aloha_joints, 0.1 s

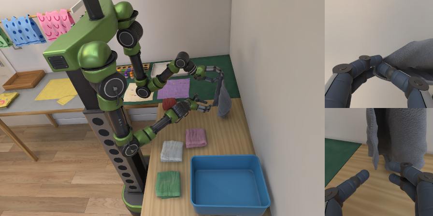R joints -42 -11 107 41 -35 63, 474 128 131, 83 34 -44, 38 -93 1, 31, tips 0 -25 145, 12 24 147, -12 24 147. L joints -9 -6 140 2 -92 4, 557 143 336, 98 -14 -14, -15 -5 -99, 0, tips 0 5 142, 12 -3 144, -12 -7 145. Torso joints 662. Base. Camera 446 -897 1062, -18 73 -66, 98 9 -17
[-0.157, -0.108, 2.444, 0.038, -1.601, 0.063, 0.00, 0.000, 0.005, 0.142, 0.012, -0.003, 0.144, -0.012, -0.007, 0.145, -0.728, -0.185, 1.867, 0.712, -0.606, 1.107, 0.25, 0.000, -0.025, 0.145, 0.012, 0.024, 0.147, -0.012, 0.024, 0.147, 0.662, 0.000, 0.000, 0.000]

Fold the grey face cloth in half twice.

[-0.158, -0.112, 2.438, 0.038, -1.592, 0.064, 0.00, 0.000, -0.004, 0.138, 0.012, 0.002, 0.142, -0.012, 0.003, 0.141, -0.745, -0.175, 1.853, 0.688, -0.592, 1.133, 0.25, 0.000, -0.025, 0.145, 0.012, 0.023, 0.147, -0.012, 0.023, 0.147, 0.662, 0.000, 0.000, 0.000]
